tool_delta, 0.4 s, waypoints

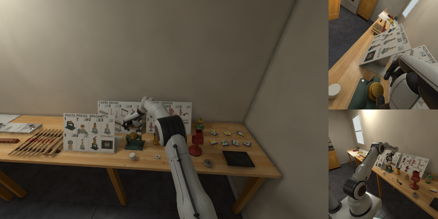R -246 661 736, -1 100 0, -97 -1 25, 31, tips 22 30 157, 23 103 158, 9 63 96, -14 60 84, -31 57 76. Base. Camera 813, 0 53 85, 100 0 0

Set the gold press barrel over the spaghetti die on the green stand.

R500500497500500500499t501500500i499500501m500499509r500498508l501499507 B500500500
